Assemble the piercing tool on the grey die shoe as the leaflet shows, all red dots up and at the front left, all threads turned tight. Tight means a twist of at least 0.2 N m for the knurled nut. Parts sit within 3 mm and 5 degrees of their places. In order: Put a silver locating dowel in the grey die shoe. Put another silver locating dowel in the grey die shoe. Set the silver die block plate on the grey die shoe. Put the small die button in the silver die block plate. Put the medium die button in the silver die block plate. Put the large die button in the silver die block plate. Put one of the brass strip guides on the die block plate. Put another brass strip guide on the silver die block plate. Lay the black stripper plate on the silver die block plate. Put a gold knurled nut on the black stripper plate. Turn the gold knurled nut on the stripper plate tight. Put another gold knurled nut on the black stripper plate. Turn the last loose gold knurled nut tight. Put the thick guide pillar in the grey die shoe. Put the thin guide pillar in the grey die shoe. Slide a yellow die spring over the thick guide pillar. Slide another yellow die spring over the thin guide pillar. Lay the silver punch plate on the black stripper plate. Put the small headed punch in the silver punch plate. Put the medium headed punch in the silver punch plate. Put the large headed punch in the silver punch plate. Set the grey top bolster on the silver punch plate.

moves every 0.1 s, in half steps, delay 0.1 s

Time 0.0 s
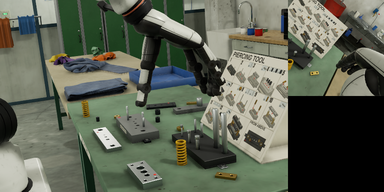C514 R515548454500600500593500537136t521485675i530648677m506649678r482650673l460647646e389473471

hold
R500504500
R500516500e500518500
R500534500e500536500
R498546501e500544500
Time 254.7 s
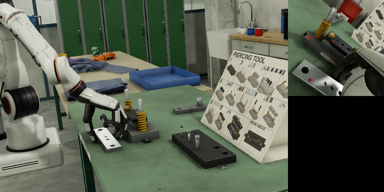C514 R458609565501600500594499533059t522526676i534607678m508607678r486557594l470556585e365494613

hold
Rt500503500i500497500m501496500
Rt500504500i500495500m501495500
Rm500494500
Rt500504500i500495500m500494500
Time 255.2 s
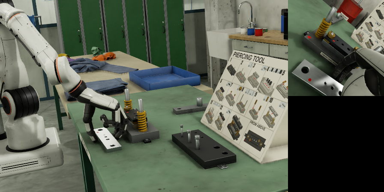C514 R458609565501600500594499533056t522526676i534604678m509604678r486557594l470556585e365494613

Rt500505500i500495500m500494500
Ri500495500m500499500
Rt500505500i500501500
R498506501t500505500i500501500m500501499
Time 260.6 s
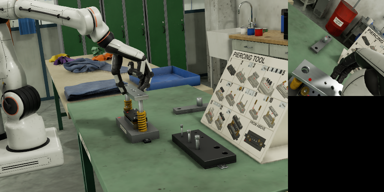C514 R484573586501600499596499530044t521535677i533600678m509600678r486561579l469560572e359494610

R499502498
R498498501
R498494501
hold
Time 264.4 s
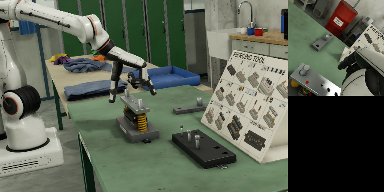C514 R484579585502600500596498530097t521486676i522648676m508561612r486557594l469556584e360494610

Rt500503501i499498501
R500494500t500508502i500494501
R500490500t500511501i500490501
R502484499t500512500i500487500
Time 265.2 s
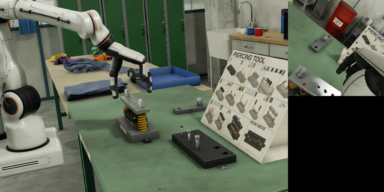C514 R485574584502600500595498530070t521503677i522627678m508561606r486557594l469556585e360494610

R523482477500502500500t500510500i500488500
R528482472t500510500i500488500
R528480469500502500500t500509500i500488500
R530480468500502500500t500510500i500488500
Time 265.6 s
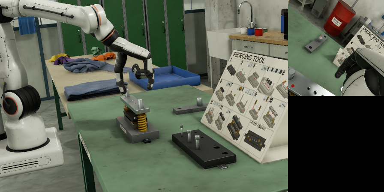C514 R490570579502600500596499529048t521516677i522611678m508561606r486557594l469556585e366493608

R532482467500504500500t500510500i500494500
R532486467t500510500i500495500
R532488467500502500500t500505500i499499500
R532492467500502500500t500506498i500489498m500501499r500500499l501500499
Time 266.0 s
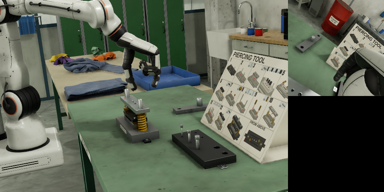C514 R497567572501600500596499527031t521529677i522601678m508561605r486557594l469556585e374493604

R533498466t500502500i499497500m500501500r499500500l501500500
R532504464499504498500t500503500i500497500
R532508467t501514497i501489497m500500498r500500498l500500498
R532512467t500501500i500501500m500500501r500500501l500499500
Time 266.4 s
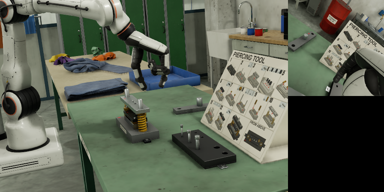C514 R505566564500600500597500525025t521533676i522596678m509562605r486557593l470556584e383493599

R530518468500502500500t499499501r500500501
R528522469t499494502
R528524472499502498500
R526528473499504498500
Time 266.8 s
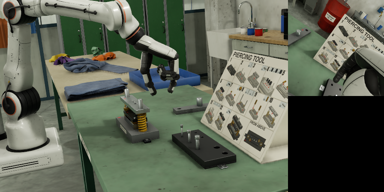C514 R512570557500600501597500524022t521536677i522597678m509562606r486557594l470555584e391495594

R524528474
R524528474499502498500
R526528473
R525528476499502498500
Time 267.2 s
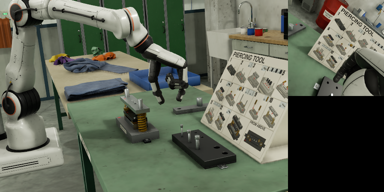C514 R518577551500600501597500522023t521536677i522597678m509562606r486557594l470555584e398498590

R523526477
R518526480499502498500
R512526486
R507526491
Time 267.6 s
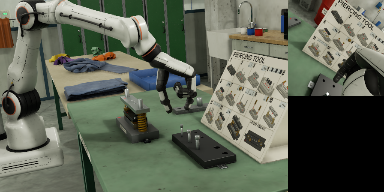C514 R523583546500600501598500521023t521536677i522597678m509562606r486557594l470555584e404501586

R503524493
R501520497
R500516500
R498510501
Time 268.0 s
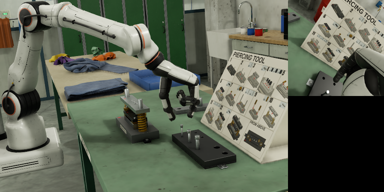C514 R525589544500600501598500521023t521536677i522597678m509562606r486557594l470555584e407502584

R498506501
hold
hold
hold
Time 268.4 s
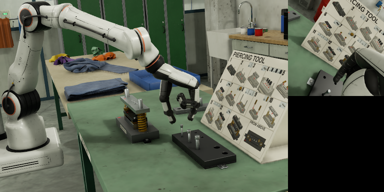C514 R525591544500600500598500521023t521536677i522597678m509562606r486557594l470555584e407502584

hold
R497498502
R495496503
hold
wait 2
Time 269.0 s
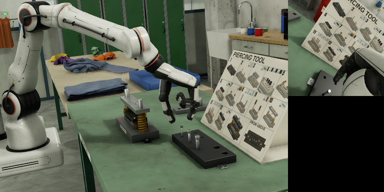C514 R524591544500600500598499521023t521536677i522597678m509562606r486557594l470555584e407502584

R500512500t500504500i499498500
R500524500t500506500i499496500
R497528499t500506500i499495500
R497522499502500499500t500505500i500495500
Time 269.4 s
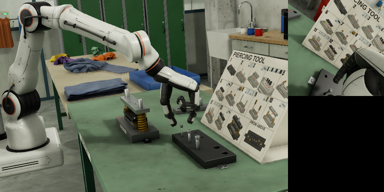C514 R524594544500600500598500521017t521540677i521595678m509562605r486557594l470555584e407502584

R498514501t500504500i500494500
R498504501t500504500i500494500
Rt500504500i501494500
Rt500504500i501494500
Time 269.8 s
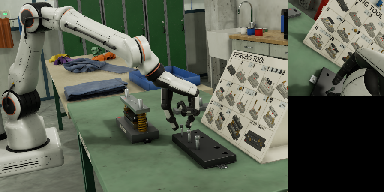C514 R524597544501600501598499521008t521545677i522588678m509562605r486557594l470555584e408503583

Rt500504500i501494500
Rt500505500i501494500
Rt500505500i501494500
Rt500505500i500494500
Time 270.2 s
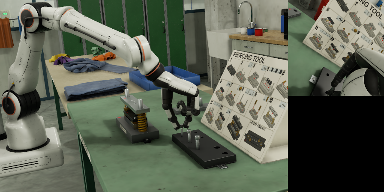C514 R524597544501600501598499521000t522551677i523581679m509562606r486557594l470555584e408503583

Rt500501500i500497500
Rt500504498i500495498m500500499r500500499
Rt500508497i501492497m500500496r500500496l501501497
Rt501511496i502491496m500499495l501501496
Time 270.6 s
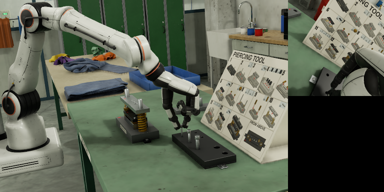C514 R524597544501600501598499521000t521551677i523578679m509562605r486557593l470555584e408503583

Rm500500495r500500496
R498496501t502511497i502490497m500500495r500500496l501501496
R498488501m500500496r500500496
R498476501t502510498m500500496r500501496l501501497
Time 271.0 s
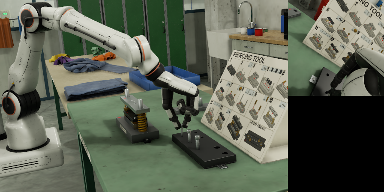C514 R524597544501600501598499521000t521553676i524578678m509562598r486557588l470557579e408503583

R498466501m500500496r500501496l500501497
R497456502t502510497m500500496r500501496l500501497
R489444513m500500496r500501496l500501497
R478434525498498501500m500501496l500501497
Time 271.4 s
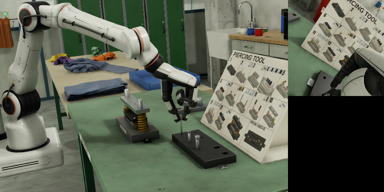C514 R524589544501600501598499521000t521553677i524578679m509562593r486558583l470558575e407502584

R461434544499496503500r499502498
R449438558501494502500m500502498r499502498l500501499
R444442566501492502500
R440444568501492502500
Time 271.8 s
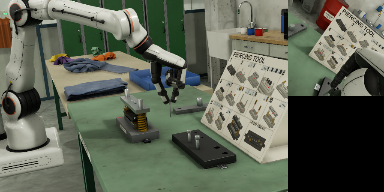C514 R515575554501600501597499524000t521553676i524578679m509564590r486560580l469559573e397497591

R439450569501494502500
R438458572501492502500
R436468576502492503500
R434478577502492503500m500500499r500502499
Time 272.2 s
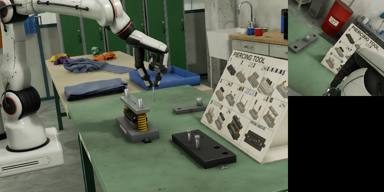C514 R502565570501600500596499529000t521553676i524578679m509564590r486560580l469559572e381493600

R432488578501492502500
R434498577501492502500
R444506566502492503500
R456514552502494503500
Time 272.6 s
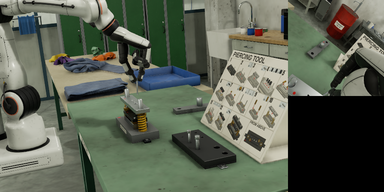C514 R488563587501600500594499534000t521553676i524578679m509564589r486561579l469559572e364493608

R473520530502496503500
R488522512
R498514501
hold
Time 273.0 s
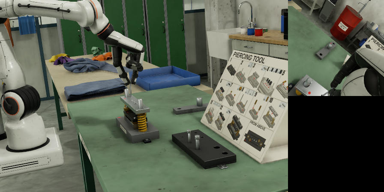C514 R483567592500600500593500537000t521553676i524578679m509564589r486561579l469559572e357495610

hold
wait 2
R502502499t503510497
hold
hold
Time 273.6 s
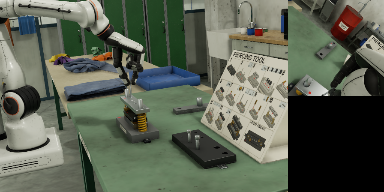C514 R483567592500600501593500537000t521553676i524578679m509564589r486561579l469559572e358494610

R499500498
hold
hold
R497502499502500496500
R495506496505500492500
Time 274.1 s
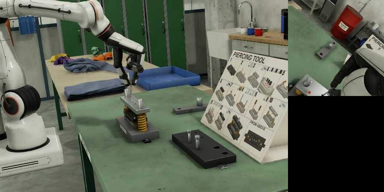C514 R483567592500600501593500537000t522553676i524578679m509564589r486561579l469559572e358494610

R494506494504500491500
R496506498
R500506500502500499500
R500510500
